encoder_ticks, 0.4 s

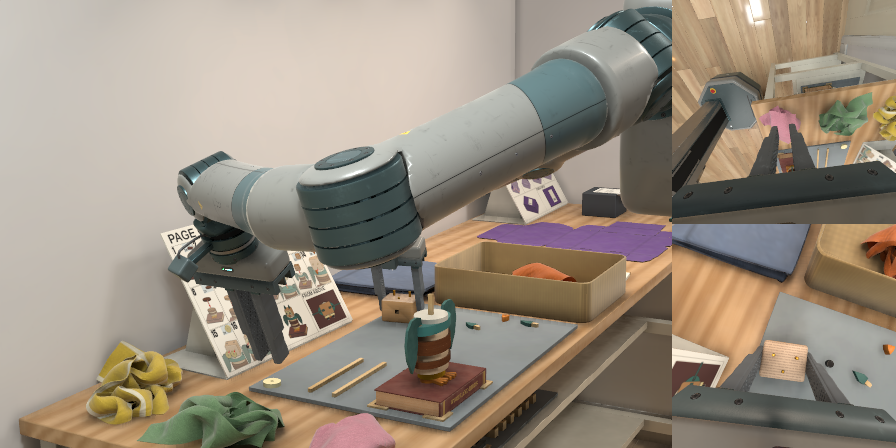R joints 62 19 -71 27 48 -69 -89, 778 -433 42, 7 -34 -94, -97 -22 0, 72. L joints 41 72 -50 108 95 -75 120, 500 393 230, 1 -39 -92, 100 3 -1, 20. Torso joints 884. Base. Camera -331 1461 680, 55 -81 -20, -83 -55 -3
2750,2269,1239,2354,2599,1259,1036,72,2516,2866,1480,3274,3127,1191,3409,20,884,0,0,2048

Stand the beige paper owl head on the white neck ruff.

2754,2361,1228,2572,2595,1176,1115,62,2516,2867,1481,3276,3127,1192,3410,20,884,0,0,2048
